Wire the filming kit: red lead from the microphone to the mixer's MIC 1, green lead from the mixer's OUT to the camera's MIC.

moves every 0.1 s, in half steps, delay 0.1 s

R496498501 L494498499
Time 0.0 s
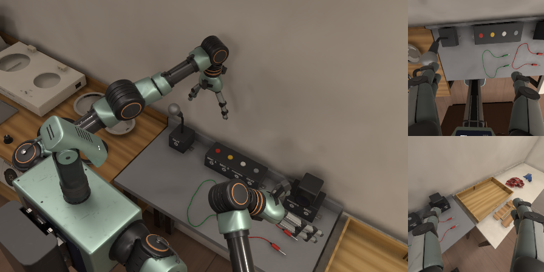C547 R576713385583553519531484406126t500425646i512574647m488574647e538724308 L522741510500600500577500437126t500575645i512426647m488426647e455706473

R496494499e502496502 L494496499e502500502
R496484499e505490503 L494486499e500488500
R496472501e503478504 L496474499e500476500
R496460501e502464502 L494462499e500466500
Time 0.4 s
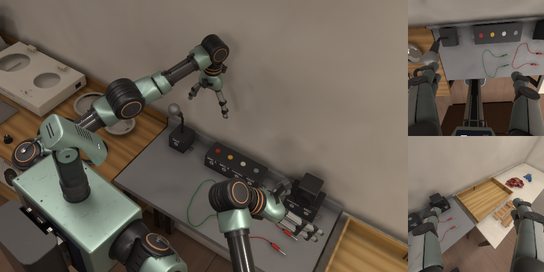C547 R576711385583553519531484406126t500425646i512574647m488574647e538723308 L522739510499600500577500437126t500575645i512426647m488426647e455705473

R496450501e480434487 L494452499e505470505
R494442501e452406473 L494444499e507480509
R494444499e465418481 L493446497e505474505
R494448499e485440494 L493450497e502464502
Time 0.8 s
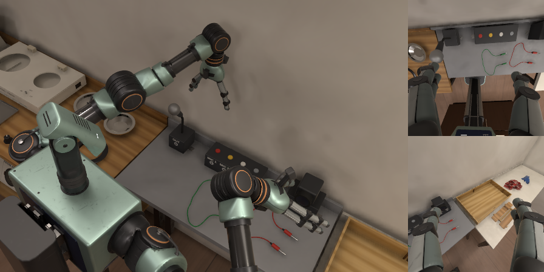C547 R576701385583553518531484406126t500425646i512574647m488574647e533709305 L522728510500600500577500437126t500575645i512426647m488426647e456698474

R496452501e502458502 L496456499e500458500
R498452500e500454500 L498456498e500458500
R498454502e504458501 L496454499e500456500
R496452501e500454502 L494452499e500456500
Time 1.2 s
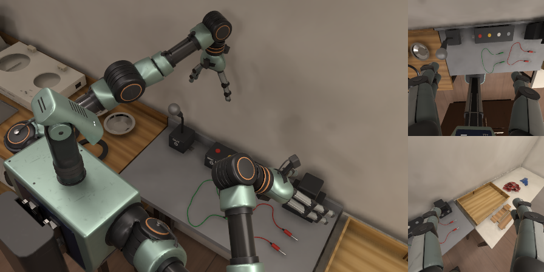C547 R576691385583553519531484406126t500425646i512574647m488574647e531697304 L522718510500600500577500437126t500575645i512426647m488426647e456689474

R494450501e500454500 L494452499e500456500
R494452499e504458501 L494452499e500456500
R494454499e507462503 L494454499e500456500
R496454501e507462503 L496456499e500456500
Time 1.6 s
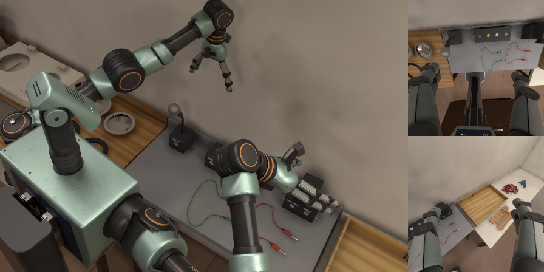C547 R576681385583553519531484406126t500425646i512574647m488574647e531687304 L521708510500600500577500437126t500575645i512426647m488426647e456679474

R498456500e515470508 L496458499e498452498
R496464499e548504527 L494466499e495438493
R496474499e546514528 L494476499e495450493
R498488500e520506513 L496488499e498478498
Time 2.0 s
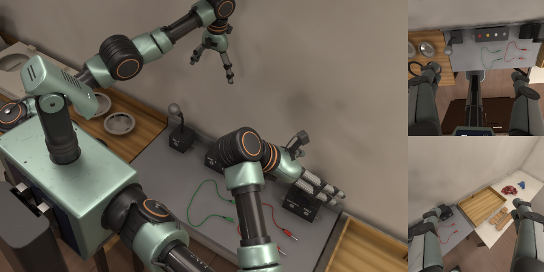C547 R575672385583553519532485406126t500425646i512574647m488574647e536682306 L521700510499600500577501437126t500575645i512426647m488426647e455667474

Re500498500
hold
hold
hold
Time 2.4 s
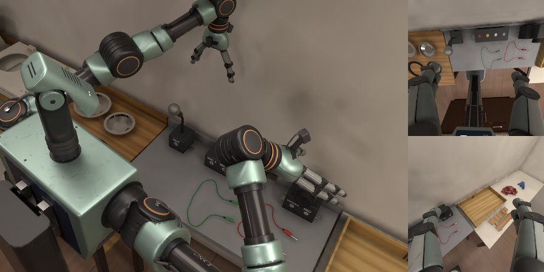C547 R576672385583553519531484406126t500425646i512574647m488574647e538683308 L522700510499600500577500437126t500575645i512426647m488426647e455665474

hold
hold
hold
hold
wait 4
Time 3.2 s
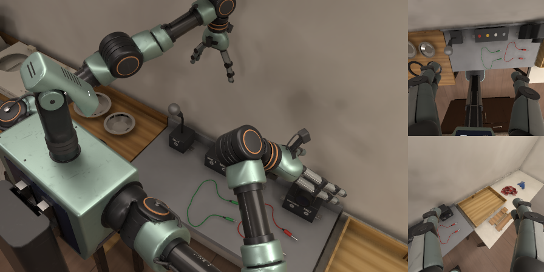C547 R576672385583553519531485406126t500425646i512574647m488574647e538683308 L522700510499600500577500437126t500575645i512426647m488426647e455665474

hold
R494504511501496504500t500503500i500497500m500497500
R493512519503492506500t500512500i500489500m500489500
R492508513i500488500m500488500
R497502508t500510499i500489499m500489499
Rt500507499i500490499m500490499
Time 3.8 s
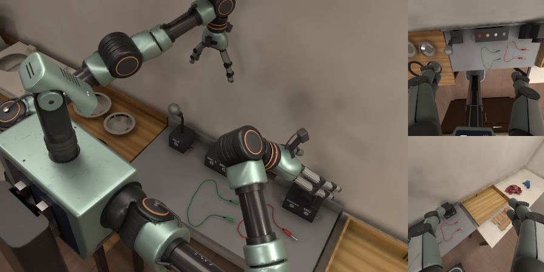C547 R575674388581555523535487407112t500435646i512564647m488564647e541685310 L522699510499600500577500437126t500575645i512426647m488426647e455665474

Rt500506500i500489500m500489500
Rt500506500i500488500m500488500
Rt500506500i500487497m500487497
Rt500508500i500488492m500488492
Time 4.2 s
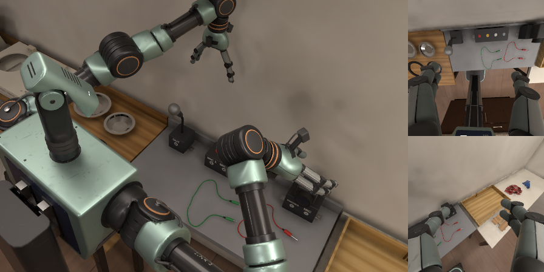C547 R575674388581555522535487407093t500442646i512552647m488552647e539684309 L522699510499600500577500437126t500575645i512426647m488426647e455665474

R498500502500498502500t500508500i500487485m500487485
R497504508501496504500t500509498i500488488m500488488
R496510517501494506500t500509494i500489492m500489492
R496516525501492508500t500509490i500491497m500491497
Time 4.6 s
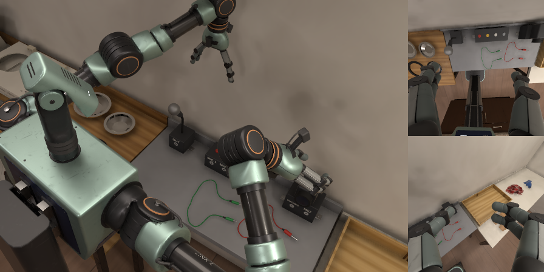C547 R576675389579556524536487408062t500453645i512532633m488532633e540685310 L522700510499600500577500437126t500575645i512426647m488426647e455665474

R493522533503488510500t500511487i500496499m500496499
R492530544504484514500t500511490i500496500m500496500e514508512
R494538553507482519500t500509494i500498500m500498500
R490544558507482523500t500507498
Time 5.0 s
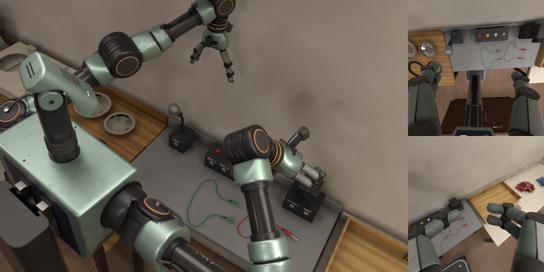C547 R575680397572561531545492411040t500467631i512525630m488525630e541684311 L522699510500600500577500437126t500575645i512426647m488426647e455665474

R485550565510480527500t500506500
R479554568512478529500
R472558571515478532500t500502500
R472562571517480536500
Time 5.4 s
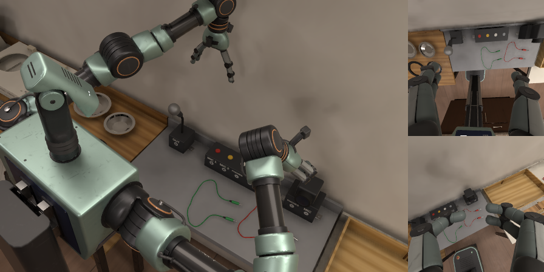C547 R572692410554571545557508419031t500475630i512523630m488523630e542684312 L522699510499600500577500437126t500575645i512426647m488426647e455665474

R468564571520482542500e521532521
R464564572523484545500e514524516 Le498496498
R463560568525490547500e512524514
R463556562526494551500e512532514
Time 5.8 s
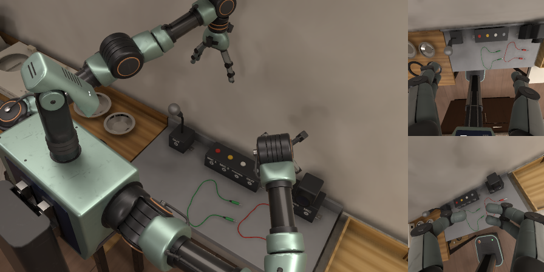C547 R567704425528575559561533428031t500476629i512523630m488523630e547691317 L522700510499600500577500437126t500575645i512426647m488426647e455666474

R466556559528498555500e510536513
R475552554528504555500e505538507
R485552549528510557500e505540505
R494552541528518557500e501542504 Le498496498
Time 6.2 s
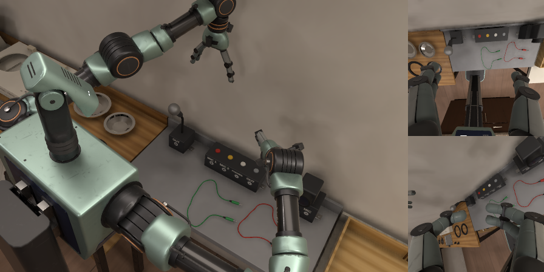C547 R559717439498567574544567440031t500476629i512523630m488523630e549698319 L522699510499600500577500437126t500575645i512426647m488426647e455665474

R503552534529524558500e498546500
R516552526529532560500e493548497
R529552518530540566500
R539550506529546573500
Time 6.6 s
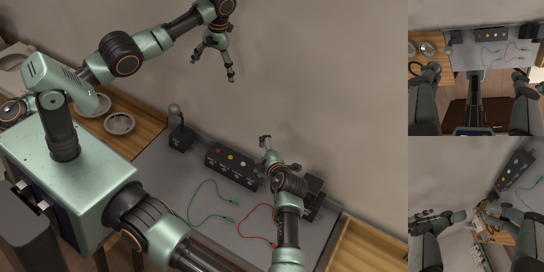C547 R560730449486542590494590457031t500476629i512523630m488523630e549707319 L522699510499600500577500437126t500575645i512426647m488426647e455664473

R550550497530554579500
R557548486525556577500
R559552475523558577500
R556554468521556574500
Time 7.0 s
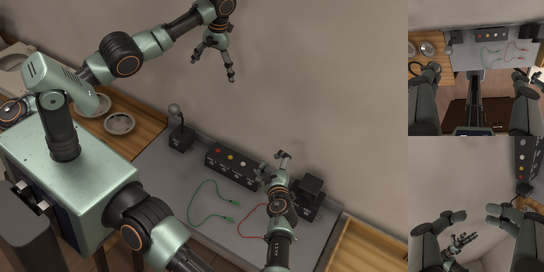C547 R572741450505518598434574490031t500476629i512523630m488523630e544719317 L522699510499600500577500437126t500575645i512426647m488426647e455665473

R551558460518552570500
R544564457514548567500
R536570454511546565500
R526576454509544561500
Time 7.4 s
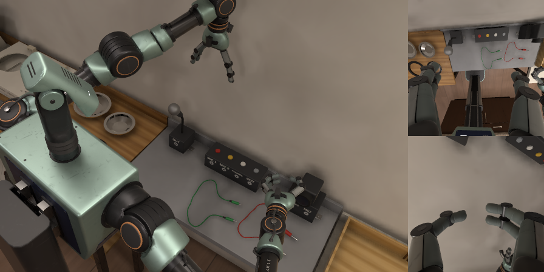C547 R585754442535516592409529529031t500476629i512523630m488523630e538728314 L522699510499600500577500437126t500575645i512426647m488426647e455665473

R515580451506542558500
R507578452504538554500
R498574456501532550500
R490570457501530546500
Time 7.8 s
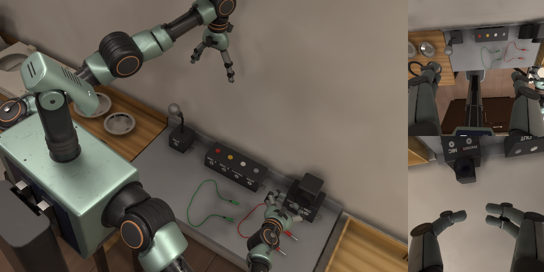C547 R590770433551528581417491555031t500476629i512523630m488523630e531736313 L522699510499600500577500437126t500575645i512426647m488426647e455665473

R484564462500526540500
R481556466499522535500
R482548470498520531500
R480540475498516527500
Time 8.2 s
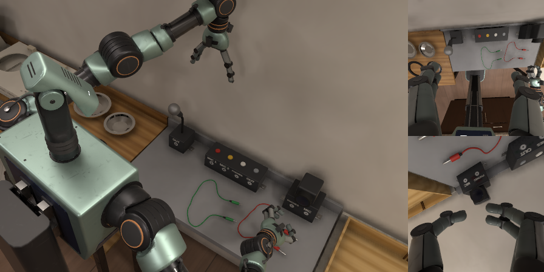C547 R588788424555547569440464572031t500476629i512523630m488523630e527740311 L522699510499600500577500437126t500575645i512426647m488426647e455665473

R481530481499512520500
R486520486500508514500
R491512491499506508500
hold
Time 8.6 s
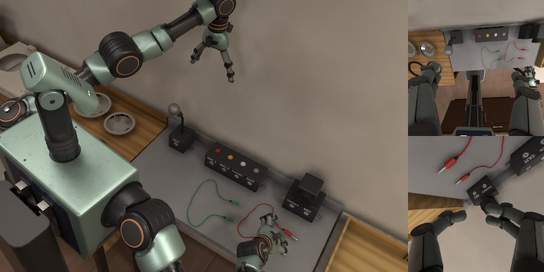C547 R585795420553556564453457577031t500476629i512523630m488523630e525741311 L522699510499600500577500437126t500575645i512426647m488426647e455665473

hold
hold
R496496499
R496498499500500502500
R498500500499502506500
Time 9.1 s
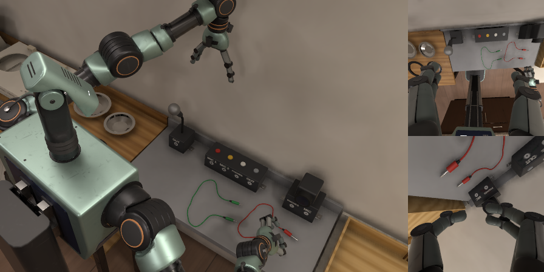C547 R584797419553557563456456578031t500476629i512523630m488523630e524742311 L522699510499600500577500437126t500575645i512426647m488426647e455665473

R500504500497506510500
R500508502497510519500
R501512504496514525500
R501516506494516527500
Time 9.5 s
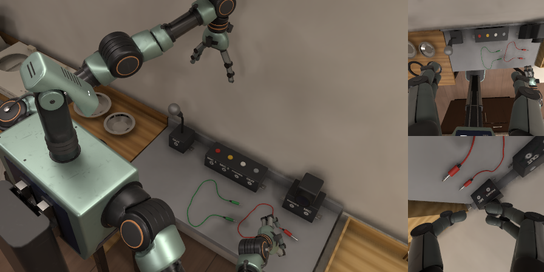C547 R585798419550563559463453580031t500476629i512523630m488523630e524744313 L522699510499600500577500437126t500575645i512426647m488426647e455665473

R501518504494518529500
R501518504494520529500
R501518506492520529500
R501518506492520529500
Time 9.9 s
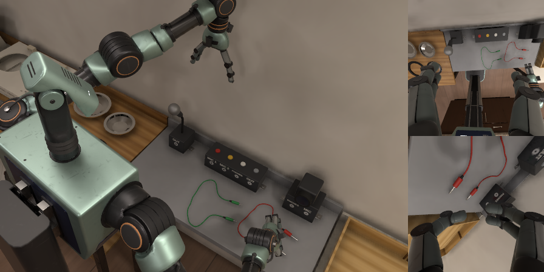C547 R585803420543575550485451586031t500476629i512523630m488523630e524751320 L522699510499600500577500437126t500575645i512426647m488426647e455665473

R503518506492522527500
R503518506490522526500
R501518506490522526500
R501518506490524526500
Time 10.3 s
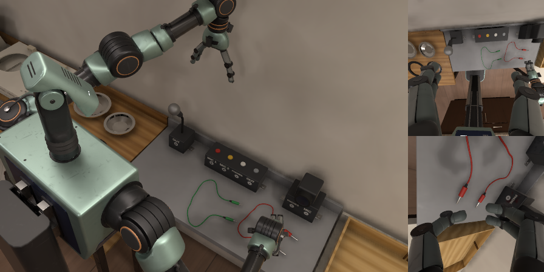C547 R586808421533586539509456589031t500476629i512523630m488523630e524759331 L522699510499600500577500437126t500575645i512426647m488426647e455665473

R503518506487524524500
R503518506487526522500
R503518506487526522500
R503518506485526522500
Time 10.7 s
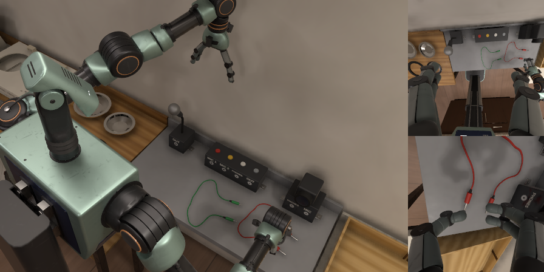C547 R587812422523593528529466589031t500476629i512523630m488523630e524764344 L522699510499600500577500437126t500575645i512426647m488426647e455665473

R503518506485526520500
R503520506484526518500
R503518506484526516500
R501516506484524516500
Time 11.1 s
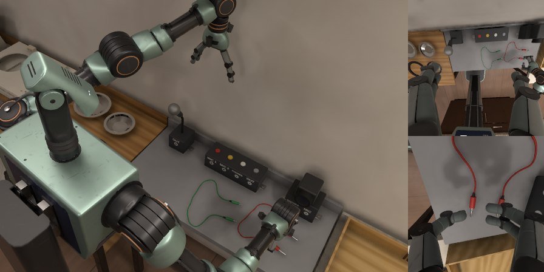C547 R588818423510599513553484583031t500476629i512523630m488523630e526765358 L522699510499600500577500437126t500575645i512426647m488426647e455665473

R499514504486522514500
R498510502489516510500
R498504502493508505500
R498500500496504503500
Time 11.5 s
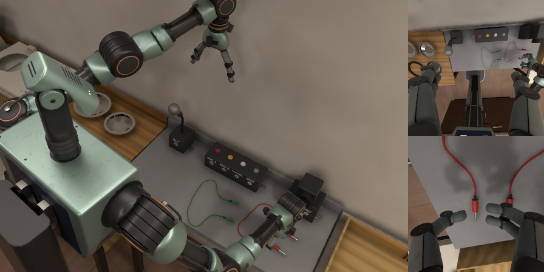C547 R588821424501600502566498575031t500476629i512523630m488523630e528764369 L522699510499600500577500437126t500575645i512426647m488426647e455665473

hold
hold
hold
hold
hold
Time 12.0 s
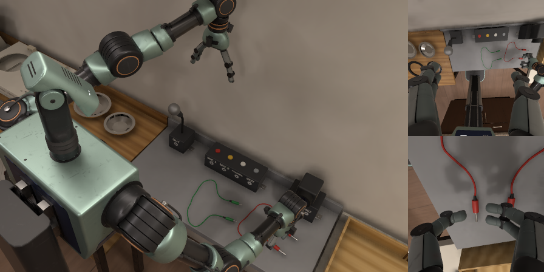C547 R588822424500600500568500574031t500476629i512523630m488523630e529763371 L522699510499600500577500437126t500575645i512426647m488426647e455664473

R496496499
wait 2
R498504498t500501500i500498500m500498500
R498516498t500501499
R496530499498502498500t500507497i500494498m500494498
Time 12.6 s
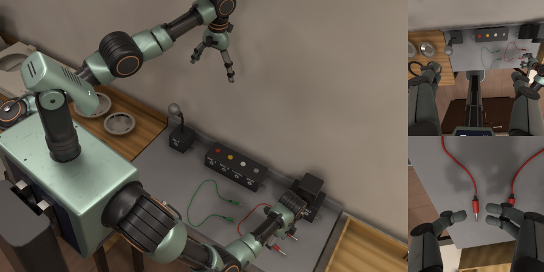C547 R588822424500600500568500574030t500476630i512523630m488523630e529764370 L522699510499600500577500437126t500575645i512426647m488426647e455665473

R496540499t500502499i500498499m500498499
R496540499t500506498i500495498m500495498
R496530501t500498502i500501501m500501501
R496516501
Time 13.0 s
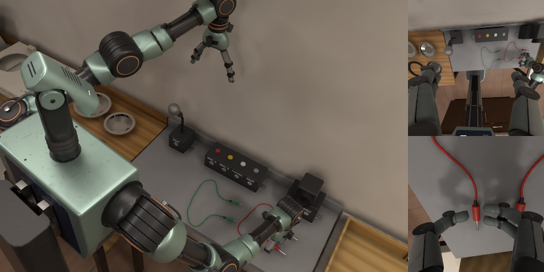C547 R588830424500600499568501573021t500481628i512519629m488519629e527764372 L522699510499600500577500437126t500575645i512426647m488426647e455665473

R498508498
hold
hold
Rt500505500i500496500m500496500
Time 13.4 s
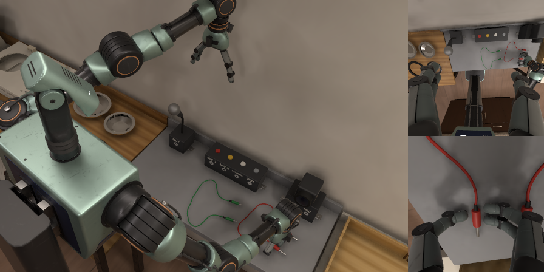C547 R588833424500600499568500573025t500478630i512520630m488520630e527764373 L522699510499600500577500437126t500575645i512426647m488426647e455665473

Rt500506500
Ri500495500m500495500
Rt500503500i500495500m500495500
Rt500503500i500496500m500496500
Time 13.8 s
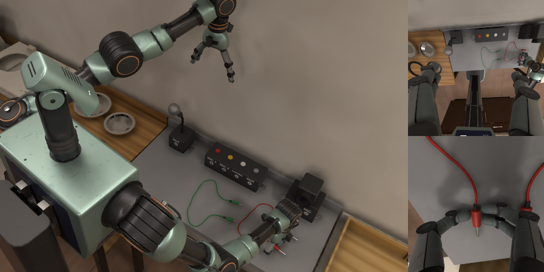C547 R588833424500600499568500573015t500484630i512515630m488515630e527764373 L522699510499600500577500437126t500575645i512426647m488426647e455665473

Ri500495500m500495500
Rt500499499i500500501m500500501
Rt500505496i500496497m500495497
Rt500512492i500491494m500491494
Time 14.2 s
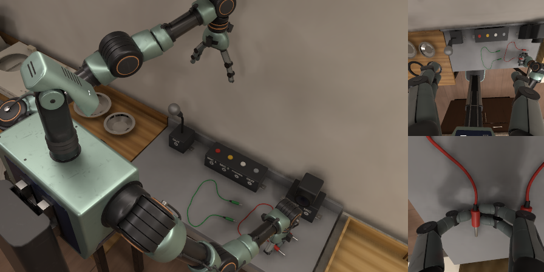C547 R588833424500600499568500573012t500484630i512513631m488513631e527764373 L522699510499600500577500437126t500575645i512426647m488426647e455665473

Rt500516490i500487492m500487492
hold
Rt500515491i500487493m500487493
hold
Rm500486493
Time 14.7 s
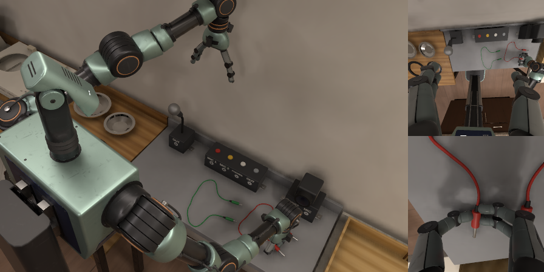C547 R588833424500600499568500573007t500488628i512511629m488512629e527764373 L522699510499600500577500437126t500575645i512426647m488426647e455665473

hold
hold
R496494501
R496488501
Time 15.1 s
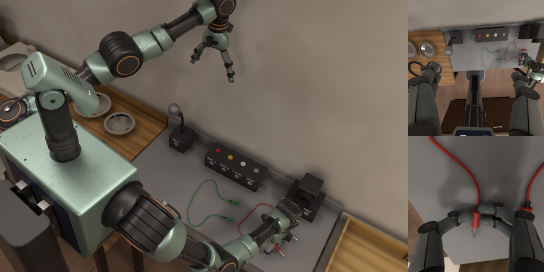C547 R588833424500600499568500573007t500488628i512511629m488512630e527764373 L522699510499600500577500437126t500575645i512426647m488426647e455665473

R498474500
R498460498
R492448501502498500500
R487442506504494501500
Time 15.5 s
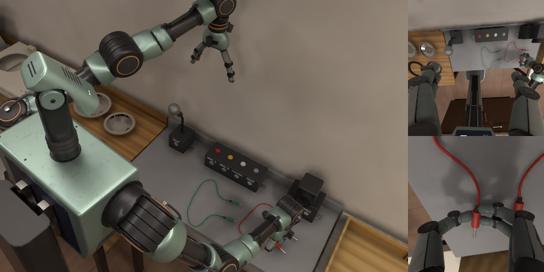C547 R588827424500600500568500573007t500488628i512511629m488512630e527764372 L522699510499600500577500437126t500575645i512426647m488426647e455665473

R481454511509482505500
R476472516515472506500
R473488520519468505500
R469496521521468505500
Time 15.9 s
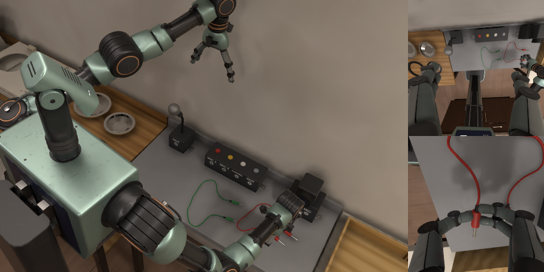C547 R584819427497600508557495582007t500488628i512511629m488512630e528764368 L522699510499600500577500437126t500575645i512426647m488426647e455665473

R467498521521468503500
R466496519521468503500
R465494521521468503500
R463492522521468503500
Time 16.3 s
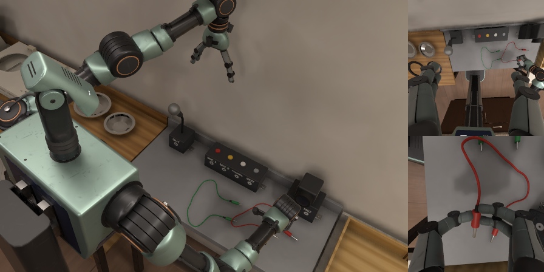C547 R577819432491597522535483592007t500488628i512511629m488512630e526766364 L522699510499600500577500437126t500575645i512426647m488426647e455665473

R463490522522468501500
R462490520524468501500
R462488518524470501500
R460486516524470499500
